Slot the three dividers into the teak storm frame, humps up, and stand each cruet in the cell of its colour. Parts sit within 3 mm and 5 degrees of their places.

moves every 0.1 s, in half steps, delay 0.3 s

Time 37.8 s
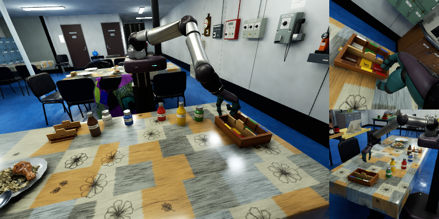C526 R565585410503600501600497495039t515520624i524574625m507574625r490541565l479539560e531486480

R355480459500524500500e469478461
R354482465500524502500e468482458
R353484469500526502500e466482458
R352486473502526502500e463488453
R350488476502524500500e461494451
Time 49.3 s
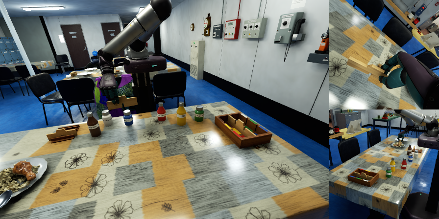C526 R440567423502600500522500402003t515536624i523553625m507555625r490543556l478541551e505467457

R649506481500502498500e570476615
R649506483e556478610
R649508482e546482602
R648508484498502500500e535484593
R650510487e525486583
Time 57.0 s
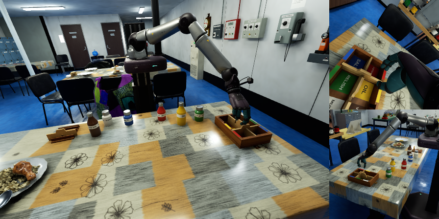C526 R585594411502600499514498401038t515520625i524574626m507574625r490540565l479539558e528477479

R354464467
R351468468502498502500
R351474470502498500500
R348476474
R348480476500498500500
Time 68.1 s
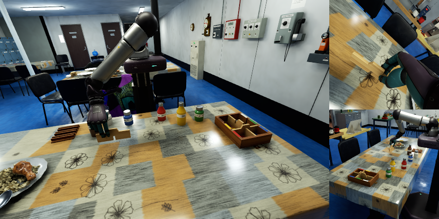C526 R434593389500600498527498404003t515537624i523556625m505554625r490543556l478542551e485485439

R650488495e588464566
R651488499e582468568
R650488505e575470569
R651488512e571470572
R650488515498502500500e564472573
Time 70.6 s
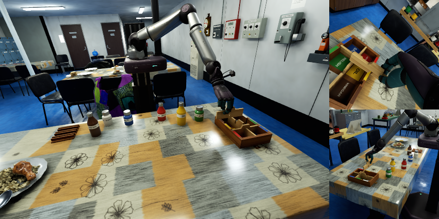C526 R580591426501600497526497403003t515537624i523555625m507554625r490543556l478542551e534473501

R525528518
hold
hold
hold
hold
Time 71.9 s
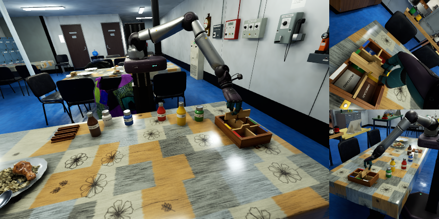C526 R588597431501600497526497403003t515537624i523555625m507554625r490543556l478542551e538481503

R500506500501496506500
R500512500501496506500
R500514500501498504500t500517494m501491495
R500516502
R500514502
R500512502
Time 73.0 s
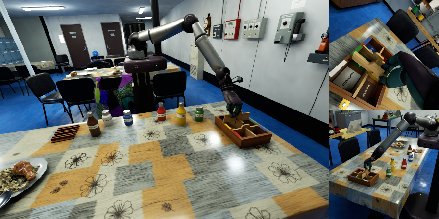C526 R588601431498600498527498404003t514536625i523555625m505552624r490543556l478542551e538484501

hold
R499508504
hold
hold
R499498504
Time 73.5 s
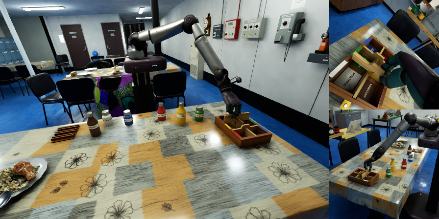C526 R588602431501600498527498404003t514535625i523554625m505552623r490543556l478542551e538484501

R499490504t502518494m500493497
R499482504
R500476502
R498478502
R496486501
hold
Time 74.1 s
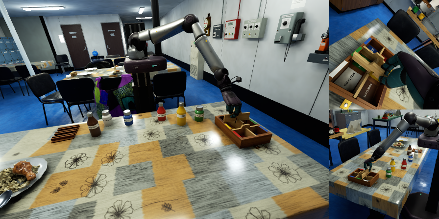C526 R588600431501600499528498404003t514535625i523555625m505552624r490543556l478542551e538483502

hold
hold
Rr500498501
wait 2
Rr500498501
hold
Rr500498501
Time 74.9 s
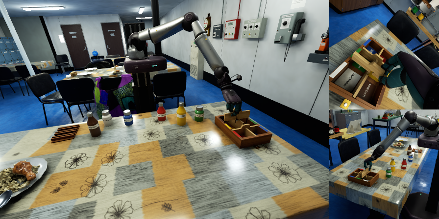C526 R588599431501600499527498404003t514535625i523555625m505552624r490540557l478542551e537481502

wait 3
R500498502503498503500
R502498500507496506500
R504498499510492508500
R505496497512492509500
R502502498
R502506500505496503500
R500512502
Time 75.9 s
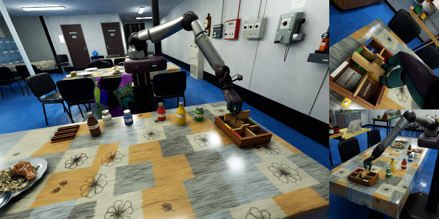C526 R588599431497600503530504405003t514535625i523555625m505552624r490539558l478542551e535480495

R500512502
R498512502
R498512502500500498500
R496512501501500494500
R494512501502500490500
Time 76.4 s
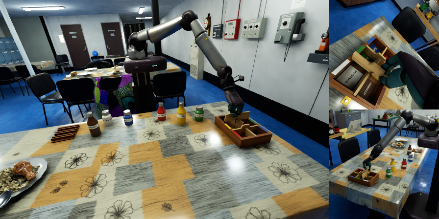C526 R589601431496600506532507405003t514535625i523555625m505552624r490539558l478542551e535481492

hold
hold
R498500502
hold
hold
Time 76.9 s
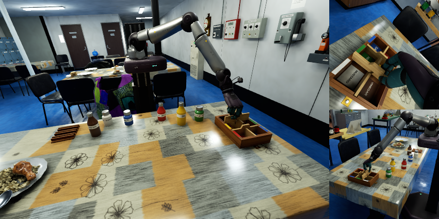C526 R589603431500600507532506405003t514535625i523555625m505552624r490539558l478542551e535482492

hold
R498510502
R498522502
R498534502
R498540502
R498538502
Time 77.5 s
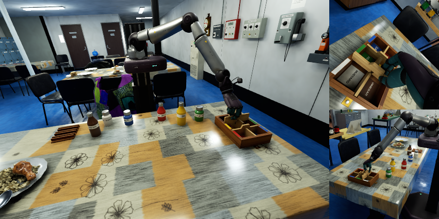C526 R589606431500600507532507406003t514535625i523555625m505552624r490539558l478542551e535484492

R498534502
R498522502
hold
hold
hold
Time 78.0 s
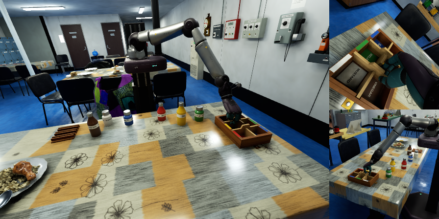C526 R589613431500600507532507405003t514535625i523555625m505552624r490539558l478542551e537490492

R500498502t501514496i499495498m500494497r500499501
Rt500505499i500498499m500498499r500499500
R500496502t500499500i500501500m500501500r500501500
R498492502t500497500i500503500m500503500r500501500
R498482502t500495499i500505500m500505500
R498470502t500485499i500516500m500518500r500500504l500498504
R498452500t501486499i500517500m500519501r500500503l500499503
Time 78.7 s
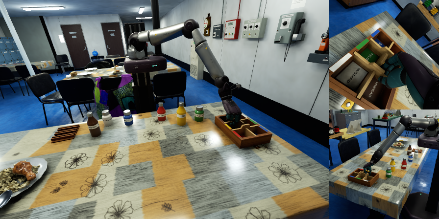C526 R589613431500600507532507405007t514533625i523556625m505554624r490539558l478542551e537491492

R498436502m501514501r500501505l501498505e484444490
R498408500m501506501r500501504l500499503e476424487
R498386502t500499500e467406491
R498368500l500500502e462398496
R497368503r500501501
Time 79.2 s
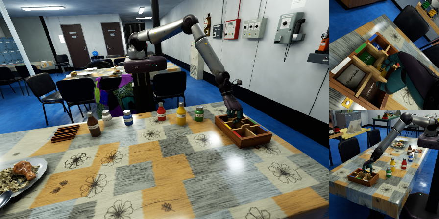C526 R589603431500600507532506405041t515518624i523574625m506574625r491539564l479540556e535482491

R498386502t500501500l501500502
R498414502
R498448502l500500502
Rr499500501
hold
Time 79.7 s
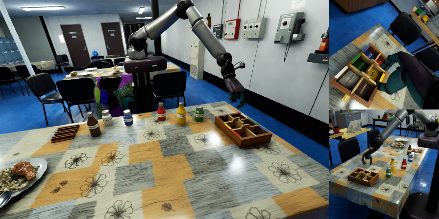C526 R589579431500600507532506405041t515519624i523575625m506575625r491540566l479539558e527464491

hold
hold
hold
B498505500
B495513500
B492523500
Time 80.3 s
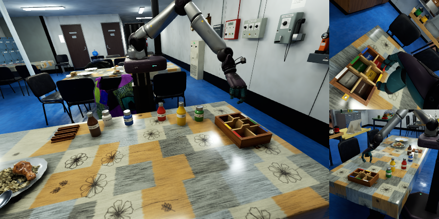C526 R589577431500600507532506405041t515519624i523575625m506575625r490540566l478539560e526461491

B489533501
B486541501
B484548501
B482553500
B481557500
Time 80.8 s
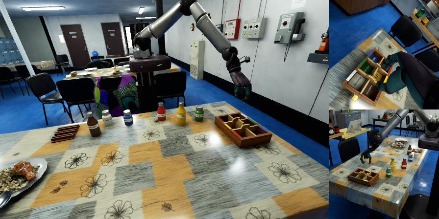C526 R601577438500600507532506406041t515519624i523575625m506575625r490540566l478539560e539462499

B480559501
B480560501
B480559501
B480556501
B482552501
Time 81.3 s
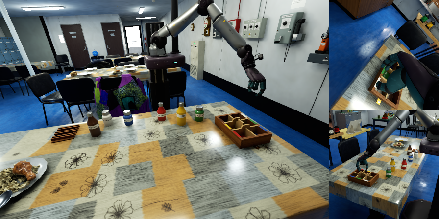C526 R630577455500600507532506406041t515519624i523575625m506575625r490540566l478539560e567462515

B484547501
B487540500
B489532500
B492524500
B495514501
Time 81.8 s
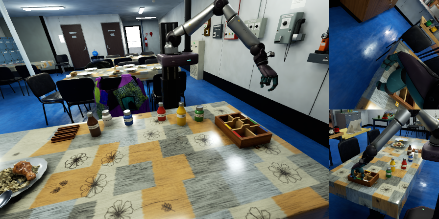C526 R654577470500600507533506406041t515519624i523575625m506575625r490540566l478539560e591461530

hold
hold
hold
hold
hold
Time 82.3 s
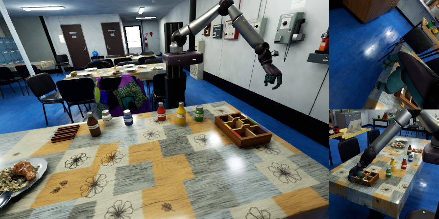C526 R660577474500600507533506406041t515519624i523575625m506575625r490540566l478539560e597461533

hold
hold
R482496500t500497500i500503500m500503500
R461496500500498500500t500485500i500515500m500515500
R427494498498496502500t500484500i500516500m500516500
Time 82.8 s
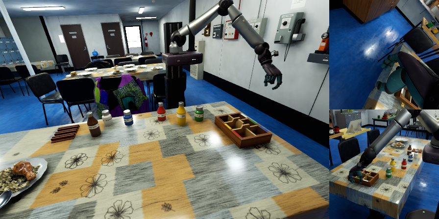C526 R660577474500600507533506406041t515519624i523575625m506575625r490540566l478539560e597462533

R396494498495492503500
R372492496495490505500i500504500
R359492498494490507500
R353492496494490507500
R351492498494490507500
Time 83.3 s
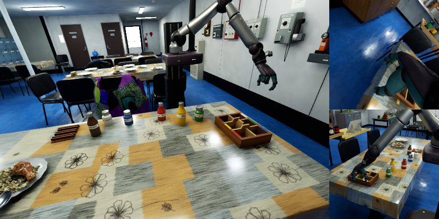C526 R646576473498600505536505407073t515503624i523591625m506591625r490540566l478539560e595455537

R349494495494490507500
R349492495495492505500
R349494495497492505500e507502526
R349494495497492505500e510508519
R349494497497490505500e513514507
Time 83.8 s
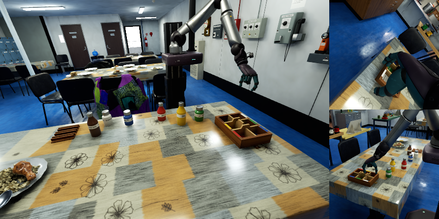C526 R617575472494600501542503409074t515502624i523591625m506591625r490540566l478539560e593450544

R349494497495490505500e513520495
R349496495495492505500e513524478
R349496495494492507500e510528463
R349496495494492507500e507532448
R349496495495490505500e505536431
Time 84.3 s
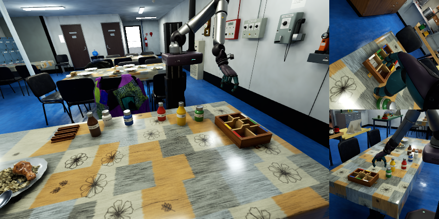C526 R587574470490600497548502412074t515502624i523591625m506591625r490540566l478539560e595453545

R349498497495490505500e496540415
R349498495495492505500e487542401
R349498497495492505500e477546390
R349498497495492505500e465548380
R349500497495490505500e450552372
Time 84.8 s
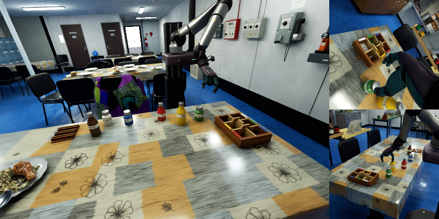C526 R558574469487599493553501415074t515502624i523591625m506591625r490540566l478539560e596460531

R349500497497490505500e435552369
R349502495497492505500e420554372
R349502495495492505500e405554375
R349502497495492505500e393554380
R349502497495492505500e383554390
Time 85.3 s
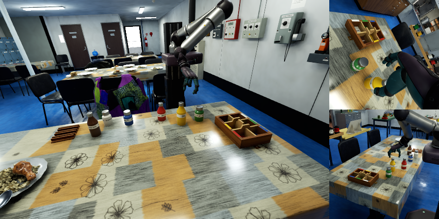C526 R528574467484598489559500419074t515502624i523591625m506591625r490540566l478539560e586470506

R349504497495492505500e376552401
R349506497495490505500e368552413
R349508497495490505500e365550425
R349508497497490505500e362550439
R351510498495492505500e361548451
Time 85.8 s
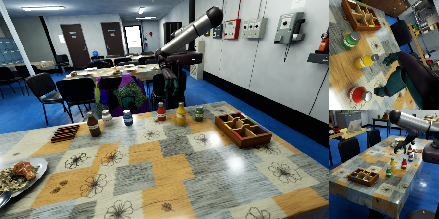C526 R495575465481597484564500423074t515502624i523591625m506591625r490540566l478539560e563481484

R351512498495492505500e359544463
R351514498495492505500e360546473
R351516498495492505500e360548483
R353522496495492505500
R357528497495492505500
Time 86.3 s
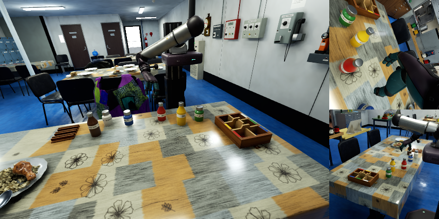C526 R468577464479596480568500427074t515502624i523591625m506591625r490540566l478539560e535490474

R367536497497494505500
R385540499497494503500
R416544500
R447542501
R473528500
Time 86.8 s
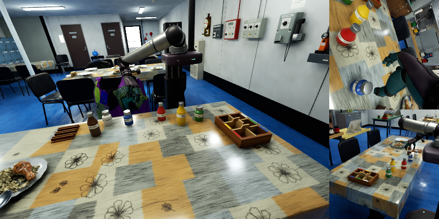C526 R440583463478595476572500431074t515502624i523591625m506591625r490540566l478539560e508499475

R489514502
hold
hold
hold
hold
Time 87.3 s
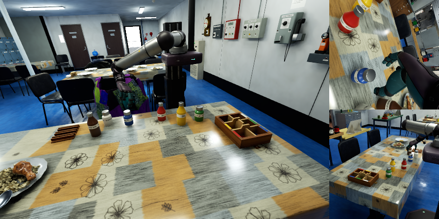C526 R433588463477594476573500431074t515502624i523591625m506591625r490540566l478539560e501504476

hold
R503500503
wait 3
R503514503500502502500t500506500i500494500m500495500e504514499
R503532503e500524500
R504552501t500505500m500495500e498534502
R504562501498500502500t500505500i500498500m500498500r500500499e493542505
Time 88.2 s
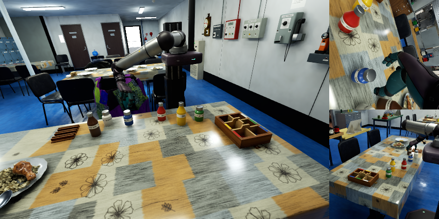C526 R434589463477594476572500431071t515503624i523590625m506590625r490540566l478539560e501504476

R502560502t500509500i500496500m500496499r500500498l501500498
R501550504t500500501i500499500m500499500r501500500l501500500
R502532502t500497500r500500501
Rt500496500i500502500r500500501
hold
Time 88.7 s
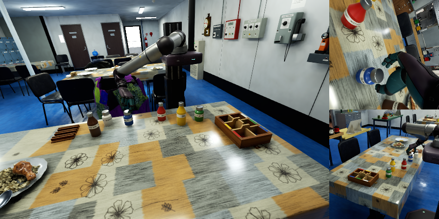C526 R434600463476594475572500431055t515513624i523583625m506584625r490540565l479539559e500511477

hold
R502500502
hold
Rt500505500i500495500m500495500
hold
Rt500505500i500495500m500495500
Rt500504500i500495500m500495500
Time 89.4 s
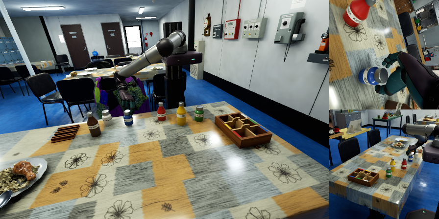C526 R434602463476594475572500431056t515511624i523582625m506582625r490540566l479539560e500512477

Rt500504500i500495500m500495500
Rt500504500i500495500m500495500
Rt500504500i500495500m500495500
Rt499500500i500495500m500495500
Rt500499500i500495500m500495500
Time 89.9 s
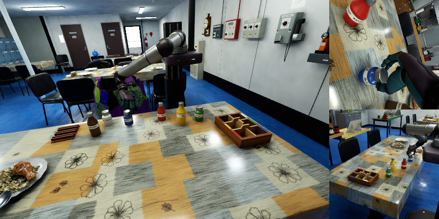C526 R434602463476594475572500431043t515517624i523575625m506575625r490540566l479539560e500512477

Ri500495500m500495500
Rt500507499i500499500m500498499
Rt501520496i499495498m500494497r500500497l500500498
Rt502530493i499490497m500490496
Rt502529492i499487496m499487495r500500497l501500497
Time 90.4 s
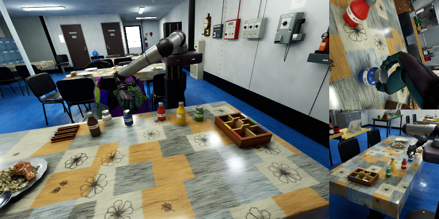C526 R434602463476594475572500431038t515517624i524570625m506570625r490540566l479539560e500512477

R502496502t502529492i499485497m499485495r500500497
R502486502r500500497l501500498
R502472502r500500497l500500498
R500444500i498486496r500500497l500500498
R502426500
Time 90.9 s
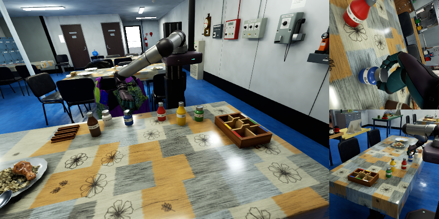C526 R434602463476594475572500431035t515520624i524570625m506570625r490540562l479540556e500512477

R502434500r500501497l500501498
hold
R501482504
R500492502r500501499l500501498
hold
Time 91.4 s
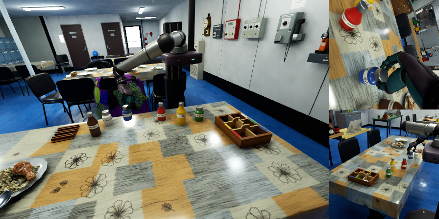C526 R434592463476594475572500431035t515520624i524570625m506570625r490541558l479540553e502506476

hold
R510484500m500486495r499501499
R524472495500498500500
R554460485500492500500
R583456477500484500500e575474484
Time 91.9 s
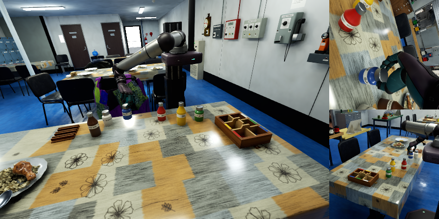C526 R434591463476594475572500431035t515520624i524570625m506570625r490542557l478541551e502505476

R609454469500476500500
R624458466500474500500
R631464463502472500500
R635466462500472500500
R638470461500474498500e618474505
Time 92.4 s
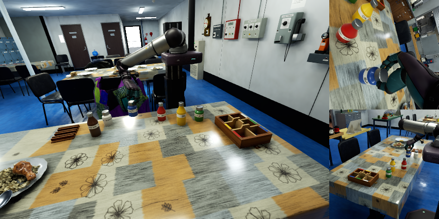C526 R450583458479594473579500439035t515520624i524570625m506570625r490542556l478541551e516499473

R638472461500474498500
R638476461500474498500
R638476461500474500500
R638480461500474500500
R638480459500474498500e603476535
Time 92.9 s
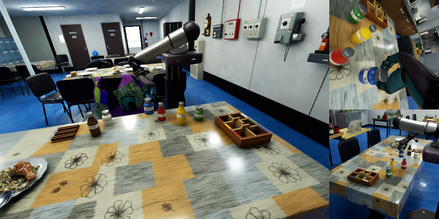C526 R480577448485594469590500456035t515520624i524570625m506570625r490542556l478541551e539493474

R638482461500474498500e598482538
R636484460500474498500
R636484458500474500500
R638486459500474500500
R638486459500474500500e574486545
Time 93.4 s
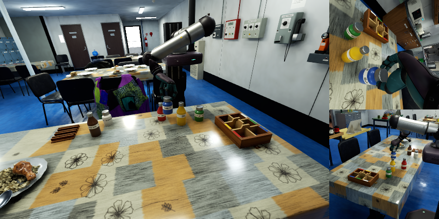C526 R508573440491594468596500473035t515520624i524570625m506570625r490542556l478541551e560489481

R638488459500474498500e572488547
R636490460500476498500e562496542
R636490460500476498500
R636492460500476500500
R636492458500474500500
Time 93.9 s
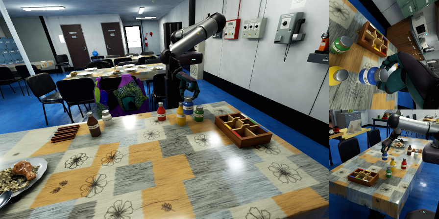C526 R533572432496594467599500488035t515520624i524570625m506570625r490542556l478541551e575486490

R638494459498474500500
R638496459498474498500e531510525
R638498459498476498500e528520521
R636500460500476498500
R636502460500476500500
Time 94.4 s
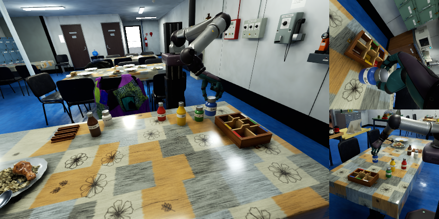C526 R561571424502594467600500506035t515520624i524570625m506570625r490542556l478541551e583485497

R634506460500476500500
R636512460498476500500
R632518459498476498500
R623524464498480498500
R605532468498484498500
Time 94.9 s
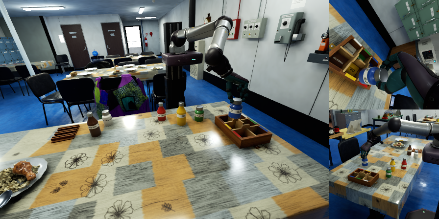C526 R589572415507595468597500522035t515520624i524570625m506570625r490542556l478541551e586490499

R577536478
R548536486
R524526495
hold
hold
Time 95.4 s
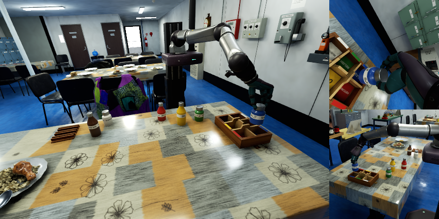C526 R609579409511595469595500532035t515520624i524570625m506570625r490542556l478541551e584499495

R498498500500500500500
hold
hold
hold
R495514503
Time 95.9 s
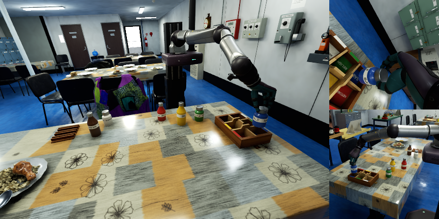C526 R611581408511594469595499533035t515520624i524570625m506570625r490542556l478541551e583501495

R495532503
R495556503
R496570501
R498572502
R498566502
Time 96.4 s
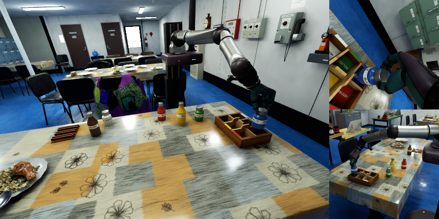C526 R610587408511595469595500533035t515520624i524570625m506570625r490542556l478541551e582504494

R498552502
R497536503
R497522503
hold
hold
